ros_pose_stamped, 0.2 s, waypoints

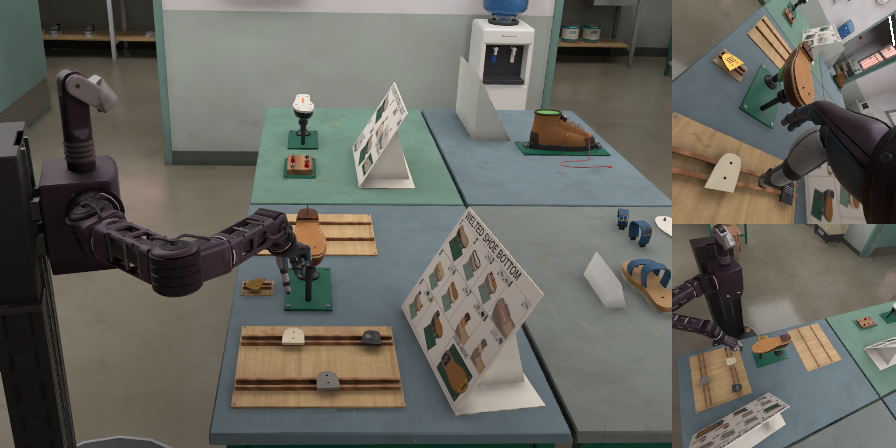R 478 -194 145, 17 -8 -98, 50 86 2, 72, tips 13 -3 105, 20 82 106, 6 81 105, -8 34 56, -18 33 50. Base. Camera 137 -1671 970, 26 87 -41, 96 -27 2
pose: {position: {x: 0.4783, y: -0.1939, z: 0.1445}, orientation: {x: 0.261, y: 0.960, z: -0.017, w: 0.095}}
gripper: {position: 0.0719}
thumb: {thumb_x: 0.0127, thumb_y: -0.0030, thumb_z: 0.1045}
index: {index_x: 0.0201, index_y: 0.0817, index_z: 0.1057}
middle: {middle_x: 0.0056, middle_y: 0.0813, middle_z: 0.1054}
ring: {ring_x: -0.0084, ring_y: 0.0339, ring_z: 0.0555}
little: {little_x: -0.0181, little_y: 0.0329, little_z: 0.0497}
base: {forward: 0.0000, left: 0.0000, turn_left: 0.000}

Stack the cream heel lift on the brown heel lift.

pose: {position: {x: 0.4712, y: -0.2121, z: 0.1050}, orientation: {x: 0.183, y: 0.975, z: -0.017, w: 0.125}}
gripper: {position: 0.0720}
thumb: {thumb_x: 0.0128, thumb_y: -0.0027, thumb_z: 0.1045}
index: {index_x: 0.0201, index_y: 0.0811, index_z: 0.1056}
middle: {middle_x: 0.0055, middle_y: 0.0815, middle_z: 0.1054}
ring: {ring_x: -0.0085, ring_y: 0.0341, ring_z: 0.0553}
little: {little_x: -0.0179, little_y: 0.0329, little_z: 0.0496}
base: {forward: 0.0000, left: -0.0001, turn_left: 0.000}
